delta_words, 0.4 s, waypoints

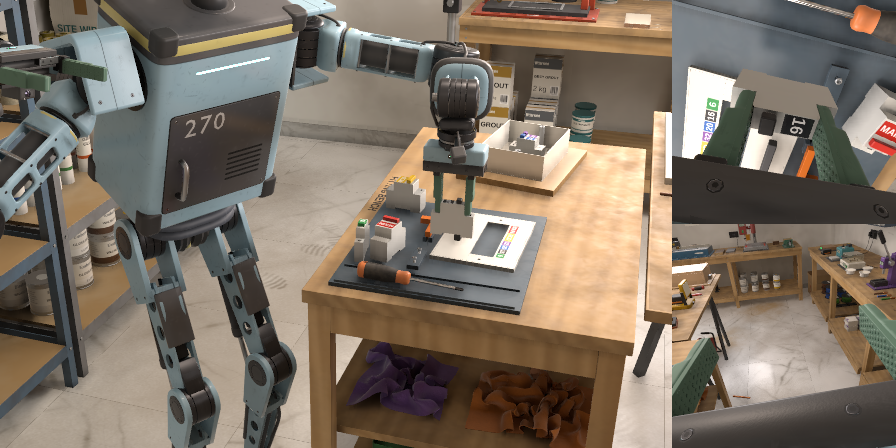R -372 345 1218, 91 7 -42, -41 -15 -90, 110. L 213 681 1521, 0 100 -1, -95 1 31, 44. Base. Camera 1678, 0 43 90, 100 1 0

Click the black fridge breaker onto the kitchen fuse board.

R away 1 L right 22 up 25 away 47 ccw 16 close 10 B500500500
